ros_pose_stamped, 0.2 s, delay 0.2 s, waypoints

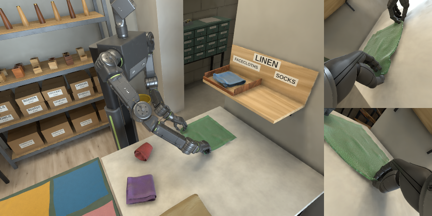R 590 -150 12, 14 18 -97, 43 87 23, 0, tips 14 36 102, 18 49 105, 3 48 104, -10 45 102, -24 46 92. L 399 -22 14, 14 8 -99, -95 -27 -16, 17, tips 13 -29 102, 18 -56 104, 4 -60 105, -11 -58 102, -23 -60 92. Base. Camera 756 -932 907, -38 72 -58, 90 42 -8
right_pose: {position: {x: 0.5896, y: -0.1505, z: 0.0117}, orientation: {x: 0.228, y: 0.967, z: 0.105, w: 0.050}}
right_gripper: {position: 0.0000}
right_thumb: {thumb_x: 0.0140, thumb_y: 0.0362, thumb_z: 0.1022}
right_index: {index_x: 0.0177, index_y: 0.0489, index_z: 0.1046}
right_middle: {middle_x: 0.0033, middle_y: 0.0484, middle_z: 0.1042}
right_ring: {ring_x: -0.0104, ring_y: 0.0446, ring_z: 0.1023}
right_little: {little_x: -0.0236, little_y: 0.0465, little_z: 0.0921}
left_pose: {position: {x: 0.3993, y: -0.0220, z: 0.0143}, orientation: {x: -0.795, y: 0.601, z: -0.031, w: 0.076}}
left_gripper: {position: 0.0168}
left_thumb: {thumb_x: 0.0135, thumb_y: -0.0287, thumb_z: 0.1021}
left_index: {index_x: 0.0178, index_y: -0.0561, index_z: 0.1042}
left_middle: {middle_x: 0.0036, middle_y: -0.0601, middle_z: 0.1046}
left_ring: {ring_x: -0.0106, ring_y: -0.0581, ring_z: 0.1023}
left_little: {little_x: -0.0234, little_y: -0.0599, little_z: 0.0921}
base: {forward: 0.0000, left: 0.0000, turn_left: 0.000}

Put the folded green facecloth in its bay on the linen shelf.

right_pose: {position: {x: 0.5890, y: -0.1509, z: 0.0097}, orientation: {x: 0.229, y: 0.967, z: 0.101, w: 0.049}}
right_thumb: {thumb_x: 0.0139, thumb_y: 0.0439, thumb_z: 0.0991}
right_index: {index_x: 0.0173, index_y: 0.0428, index_z: 0.1025}
right_middle: {middle_x: 0.0035, middle_y: 0.0464, middle_z: 0.1035}
right_ring: {ring_x: -0.0104, ring_y: 0.0454, ring_z: 0.1023}
left_pose: {position: {x: 0.4032, y: -0.0209, z: 0.0108}, orientation: {x: -0.795, y: 0.601, z: -0.032, w: 0.078}}
left_gripper: {position: 0.0036}
left_thumb: {thumb_x: 0.0136, thumb_y: -0.0352, thumb_z: 0.1008}
left_index: {index_x: 0.0178, index_y: -0.0501, index_z: 0.1040}
left_middle: {middle_x: 0.0037, middle_y: -0.0533, middle_z: 0.1040}
left_ring: {ring_x: -0.0106, ring_y: -0.0518, ring_z: 0.1023}
left_little: {little_x: -0.0235, little_y: -0.0535, little_z: 0.0921}
base: {forward: 0.0005, left: 0.0003, turn_left: 0.000}
